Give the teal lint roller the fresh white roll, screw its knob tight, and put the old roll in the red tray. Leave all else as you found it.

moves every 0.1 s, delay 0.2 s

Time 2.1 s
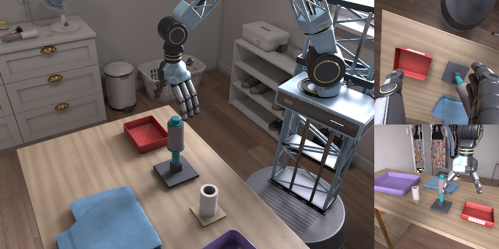C536 R491671524499600500570500429152t500408676i530590678m500590678r470590678e578532559

hold
Ri500503499r500503499
Ri500513494r500513494
Ri500520490r500520490
Ri500528482r500528482
Ri500522485r500522485
Ri500515489r500515489
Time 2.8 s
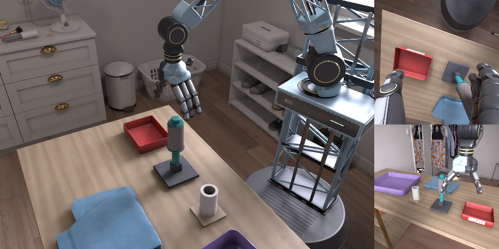C536 R491671524499600500570500429152t500408676i530609669m500590678r470609669e578532559

Ri500508494r500508494
hold
hold
R500492500t500504500m500497500
R500480500t500507500m500493500
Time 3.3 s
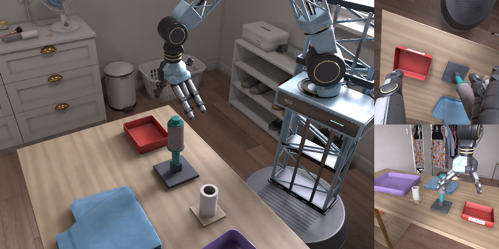C536 R491671524499600500570500429152t500407676i530624657m500590678r470624657e578532559

R500466500t500510500m500490500
R500457500t500511500m500489500
R500456499501512499500t500510499m500490499
R500461497501530499500t500508499m500490499
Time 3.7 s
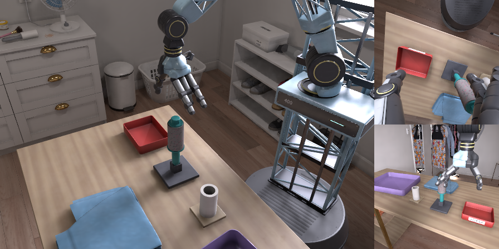C536 R491660524499600500570500429142t500416676i530625657m500581679r470625657e585528559

R500472491500540499500t500506499m500490499
R501484486500541500500t500506500m500489500
R501493483500540500500t500507500m500489500
R501496484500539500500t500508500m500488500
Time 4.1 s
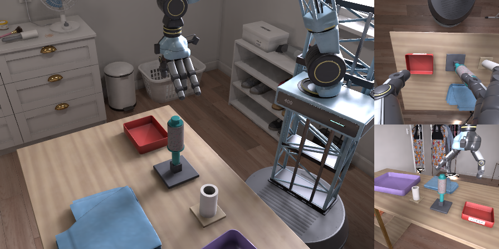C536 R492645522500600500533500406120t500425676i530625657m500568678r470625657e591526554

R501497487500539500500t500509500m500488500
R501498488500539500500t500509500m500488500
R501499487500539500500t500509500m500488500
R501499487500539500500t500509500m500488500
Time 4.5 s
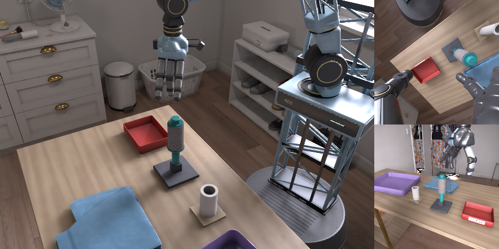C536 R492644515500600500474500403098t500433676i530625657m500555678r470625657e591526549

R501499488500539500500t500509500m500488500
R501499488500539500500t500509500m500488500
R501499488500539500500t500509500m500490500
R501499487500539500500t500510500m500495500e499501494
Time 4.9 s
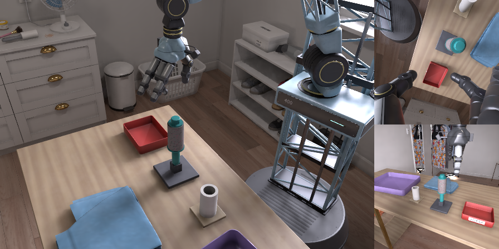C536 R492643510500600500424500435075t500443676i530625657m500541678r470625657e591526545

R501499487500539500500t500511500m500497500
R501499488500539500500t500512500
R501500487500539500500t500512500
R501500488501540500500t500501500m500497500
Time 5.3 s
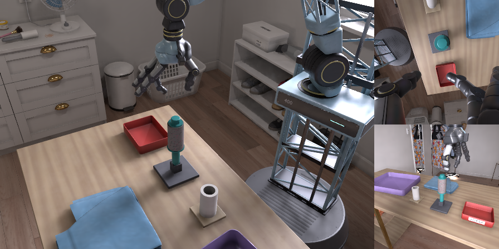C536 R493643504500600500401500488057t500454676i530625657m500534678r470625657e591526542

R501501489501540500500t500501500m500500501
R501501488500540500500t500502500
R501501488500540501500t500505500m500501500
R501501489500540501500t500506500
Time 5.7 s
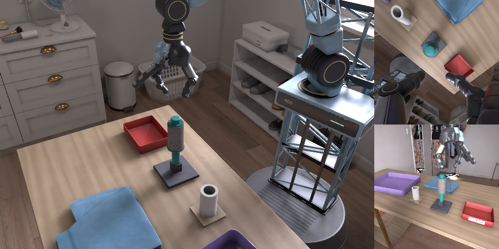C536 R493643499500600500412500547050t500459676i530625657m500532678r470625657e591527537

R501501489500540500500t500505499i500499501m500493498r500499501
R501501490500541500500t500509498i500495504m500485496r500495504
R500501490500541500500t500501500i500499500m500501500r500499500
R501501491501540500500i500501499r500501499e500501493
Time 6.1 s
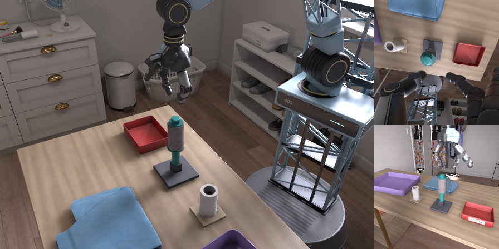C536 R494644494500600500455500589042t500465676i530625657m500530677r470625657e592527533

R501502492501540500500
R500502493500541500500
R501502492500541501500
R501502493500541501500
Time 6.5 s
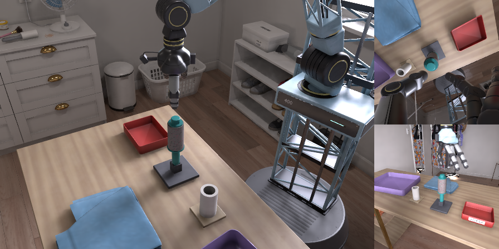C536 R494644491500600500515500599043t500466676i530625657m500532678r470625657e592528529

R500503495500541500500
R500502496500541500500
R500501497501532500500
R501500498501518500500
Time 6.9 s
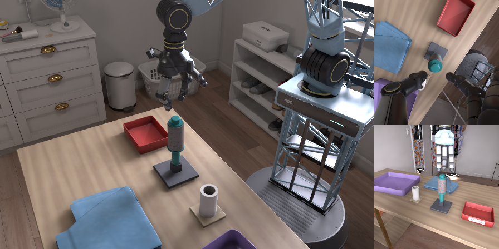C536 R494645488500600500570500571043t500466676i530625657m500532678r470625657e593528525

R500500499500509500500
R500500500500507500500
R500500499500507500500
R500501499500507500500e503502490
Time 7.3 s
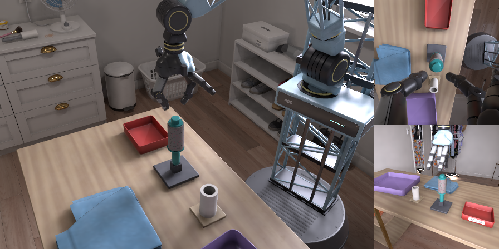C536 R494645487500600500587500550044t500466676i530625657m500532678r470625657e593529523

R500500499500507500500e507503481
R501499499500505500500
hold
hold
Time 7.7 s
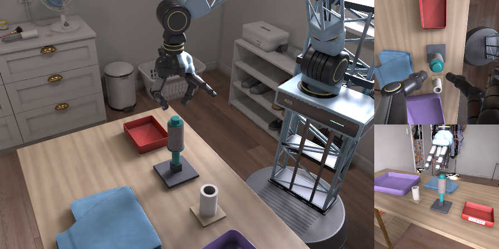C536 R494645486500600500592500540044t500466676i530625657m500532678r470625657e595529518

hold
hold
hold
R500506500t500503500m500498500
